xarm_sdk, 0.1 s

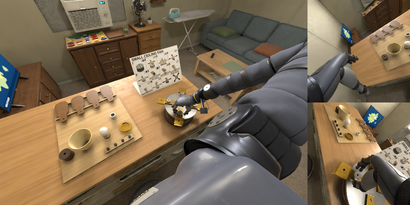R 314 -424 140, 0 0 -100, 85 52 0, 36, tips 15 21 124, 24 72 125, 6 72 125, -10 40 66, -21 39 60. L 380 332 432, 0 0 -100, -100 0 0, 96, tips 15 12 123, 21 -106 124, 4 -106 125, -13 -107 122, -28 -104 102. Base. Head -40 50. Camera 109 -49 715, 49 -41 -77, -64 -77 0
right.set_servo_cartesian([314.0, -424.5, 140.4, 180.0, 0.0, 121.6])
right.set_gripper_position(316)
right.move_thumb(15.3, 21.5, 124.0)
right.move_index(24.2, 72.5, 125.1)
right.move_middle(5.8, 71.8, 124.9)
right.move_ring(-9.8, 40.1, 65.9)
right.move_little(-21.0, 38.9, 59.7)
left.set_servo_cartesian([379.6, 331.6, 432.0, 180.0, 0.0, -90.0])
left.set_gripper_position(850)
left.move_thumb(15.0, 12.0, 123.1)
left.move_index(21.1, -105.7, 124.2)
left.move_middle(4.0, -106.2, 125.3)
left.move_ring(-12.5, -106.9, 121.5)
left.move_little(-28.1, -104.4, 102.2)
base.move(0.0, 0.0, 0.0)
head.move(-39.8, 50.4)

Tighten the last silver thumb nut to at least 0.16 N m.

right.set_servo_cartesian([314.0, -424.3, 139.9, 180.0, 0.0, 149.3])
right.set_gripper_position(320)
right.move_thumb(15.3, 21.6, 124.0)
right.move_middle(5.8, 71.5, 124.9)
right.move_ring(-9.9, 40.3, 65.2)
right.move_little(-20.8, 38.8, 59.7)
left.set_servo_cartesian([379.9, 331.5, 431.9, 180.0, 0.0, -90.0])
